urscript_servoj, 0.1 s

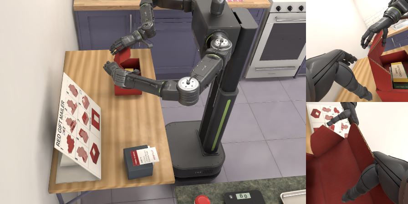R joints 83 35 -95 123 11 -68 63, 533 -10 199, 59 -2 -81, 67 58 47, 81, tips 13 -11 103, 17 89 104, 3 89 105, -11 90 102, -23 87 86. L joints 84 55 -91 88 144 -43 -53, 560 147 199, -2 -49 -87, -47 77 -42, 81, tips 13 11 103, 18 -87 105, 3 -90 105, -11 -90 102, -24 -88 86. Torso joints 815. Base. Camera 565 1305 1200, -12 -68 -72, -99 12 5
servoj([1.4400, 0.6112, -1.6517, 2.1478, 0.1987, -1.1841, 1.1010]) # right
rq_move(0) # right
set_thumb([0.013, -0.011, 0.103]) # right
set_index([0.017, 0.089, 0.104]) # right
set_middle([0.003, 0.089, 0.105]) # right
set_ring([-0.011, 0.090, 0.102]) # right
set_little([-0.023, 0.087, 0.086]) # right
servoj([1.4580, 0.9587, -1.5811, 1.5284, 2.5091, -0.7477, -0.9235]) # left
rq_move(0) # left
set_thumb([0.013, 0.011, 0.103]) # left
set_index([0.018, -0.087, 0.105]) # left
set_middle([0.003, -0.090, 0.105]) # left
set_ring([-0.011, -0.090, 0.102]) # left
set_little([-0.024, -0.088, 0.086]) # left
set_torso([0.815])
set_base([0.000, 0.000, 0.0000])

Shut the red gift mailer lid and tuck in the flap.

servoj([1.3504, 0.5997, -1.7293, 2.1399, -0.1882, -1.2242, 1.1614]) # right
rq_move(1) # right
set_middle([0.004, 0.089, 0.105]) # right
set_ring([-0.010, 0.090, 0.102]) # right
set_little([-0.023, 0.088, 0.085]) # right
servoj([1.4605, 0.9602, -1.5810, 1.5295, 2.5084, -0.7489, -0.9215]) # left
set_index([0.018, -0.089, 0.104]) # left
set_ring([-0.011, -0.089, 0.102]) # left
set_base([0.000, 0.000, -0.0001])
